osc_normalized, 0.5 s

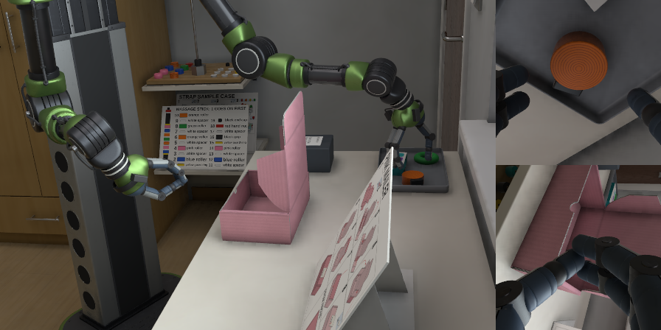R 387 -131 864, 23 89 -40, 3 40 91, 0, tips 0 -4 144, 12 4 147, -12 5 146. L 684 413 792, 18 -9 -98, 43 90 0, 77, tips 0 48 145, 12 -46 146, -12 -46 146. Base. Camera 1384 -961 1390, -64 68 -36, 75 66 -8

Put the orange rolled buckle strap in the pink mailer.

[0.000, 0.000, 0.000, 0.000, 0.000, 0.000, 1.00, 0.000, 0.000, 0.000, 0.000, 0.000, 0.000, 0.000, 0.000, 0.000, 0.013, 0.010, -0.239, 0.118, 0.182, -0.379, 0.06, 0.000, -0.063, 0.000, 0.000, 0.059, 0.000, 0.000, 0.059, 0.000, 0.000, 0.000, 0.000]
